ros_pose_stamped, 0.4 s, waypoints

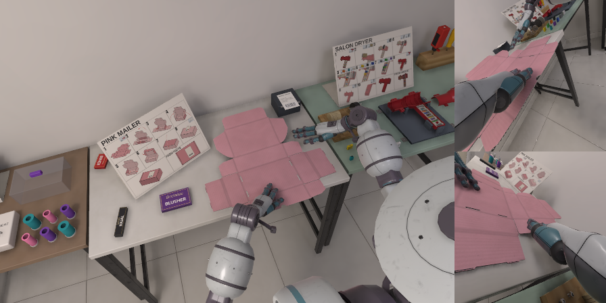R 804 -288 860, 10 11 -99, 63 76 15, 37, tips 75 126 90, 38 178 120, 6 190 126. L 564 91 837, 4 -4 -100, -77 64 -5, 39, tips 73 -128 92, 38 -179 117, 6 -195 119. Base. Camera -27 309 2029, 63 -12 -77, -31 -94 -11
right_pose: {position: {x: 0.8041, y: -0.2878, z: 0.8597}, orientation: {x: 0.338, y: 0.938, z: 0.067, w: 0.028}}
right_gripper: {position: 0.0373}
right_thumb: {thumb_x: 0.0748, thumb_y: 0.1261, thumb_z: 0.0904}
right_index: {index_x: 0.0375, index_y: 0.1778, index_z: 0.1195}
right_middle: {middle_x: 0.0064, middle_y: 0.1899, middle_z: 0.1259}
left_pose: {position: {x: 0.5645, y: 0.0909, z: 0.8366}, orientation: {x: -0.423, y: 0.906, z: -0.024, w: 0.009}}
left_gripper: {position: 0.0386}
left_thumb: {thumb_x: 0.0730, thumb_y: -0.1278, thumb_z: 0.0919}
left_index: {index_x: 0.0377, index_y: -0.1786, index_z: 0.1168}
left_middle: {middle_x: 0.0064, middle_y: -0.1950, middle_z: 0.1191}
base: {forward: 0.0000, left: 0.0000, turn_left: 0.000}

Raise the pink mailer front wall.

right_pose: {position: {x: 0.8052, y: -0.2880, z: 0.8589}, orientation: {x: 0.338, y: 0.938, z: 0.067, w: 0.027}}
right_gripper: {position: 0.0460}
right_thumb: {thumb_x: 0.0870, thumb_y: 0.1171, thumb_z: 0.0874}
right_index: {index_x: 0.0376, index_y: 0.1780, index_z: 0.1178}
right_middle: {middle_x: 0.0062, middle_y: 0.1894, middle_z: 0.1264}
left_pose: {position: {x: 0.5642, y: 0.0913, z: 0.8305}, orientation: {x: -0.423, y: 0.906, z: 0.003, w: -0.006}}
left_gripper: {position: 0.0235}
left_thumb: {thumb_x: 0.0727, thumb_y: -0.1283, thumb_z: 0.0920}
left_index: {index_x: 0.0379, index_y: -0.1771, index_z: 0.1173}
left_middle: {middle_x: 0.0055, middle_y: -0.1829, middle_z: 0.1333}
base: {forward: 0.0001, left: 0.0001, turn_left: 0.000}
